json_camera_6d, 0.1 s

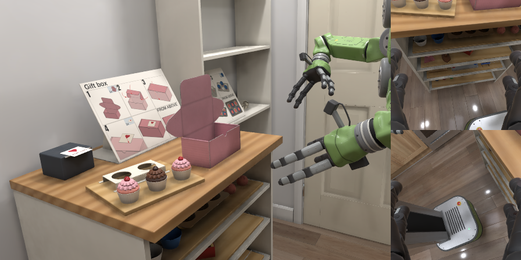R 388 -116 1182, -39 79 -47, -52 23 82, 126, tips 18 -74 147, 18 74 147, -18 74 147, -18 -74 147. L 226 69 754, -57 35 74, 71 -24 66, 126, tips 18 74 147, 18 -74 147, -18 -74 147, -18 74 147. Base. Camera 414, -6 -96 -28
{"right": {"position": [0.388, -0.116, 1.182], "rotation": [-0.758, -0.564, -0.329, -0.525, 0.225, 0.821], "gripper": 0.126, "thumb": [0.018, -0.074, 0.147], "index": [0.018, 0.074, 0.147], "middle": [-0.018, 0.074, 0.147], "ring": [-0.018, -0.074, 0.147]}, "left": {"position": [0.226, 0.069, 0.754], "rotation": [-0.411, -0.905, 0.115, 0.710, -0.238, 0.663], "gripper": 0.126, "thumb": [0.018, 0.074, 0.147], "index": [0.018, -0.074, 0.147], "middle": [-0.018, -0.074, 0.147], "ring": [-0.018, 0.074, 0.147]}, "base": [0.000, 0.000, 0.000]}

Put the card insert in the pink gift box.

{"right": {"position": [0.389, -0.116, 1.182], "rotation": [-0.756, -0.565, -0.329, -0.525, 0.225, 0.821], "gripper": 0.126, "thumb": [0.018, -0.074, 0.147], "index": [0.018, 0.074, 0.147], "middle": [-0.018, 0.074, 0.147], "ring": [-0.018, -0.074, 0.147]}, "left": {"position": [0.226, 0.068, 0.753], "rotation": [-0.409, -0.905, 0.115, 0.710, -0.236, 0.663], "gripper": 0.126, "thumb": [0.018, 0.074, 0.147], "index": [0.018, -0.074, 0.147], "middle": [-0.018, -0.074, 0.147], "ring": [-0.018, 0.074, 0.147]}, "base": [0.048, 0.019, -0.022]}
